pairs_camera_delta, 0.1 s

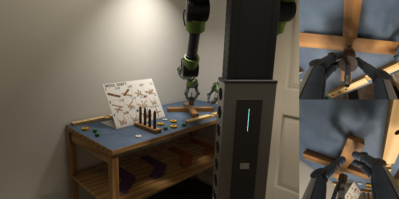R 469 15 2154, -42 89 17, 47 38 -80, 15, tips 0 -17 145, 12 15 147, -12 15 147. L 320 -5 2115, 0 98 21, 100 -1 5, 23, tips 0 20 145, 12 -20 146, -12 -19 147. Base. Camera 1351, 0 -98 -21

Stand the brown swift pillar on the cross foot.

R: position x=+0 y=+0 z=+0 grip=+1 thumb thumb_x=+0 thumb_y=+0 thumb_z=+1 index index_x=+0 index_y=+0 index_z=+0 middle middle_x=+0 middle_y=+0 middle_z=+0 | L: position x=+0 y=+0 z=+2 grip=-15 thumb thumb_x=+0 thumb_y=-10 thumb_z=-3 index index_x=+0 index_y=+9 index_z=-3 middle middle_x=+0 middle_y=+7 middle_z=-3 | base forward=+0 left=+0 turn_left=+0.0
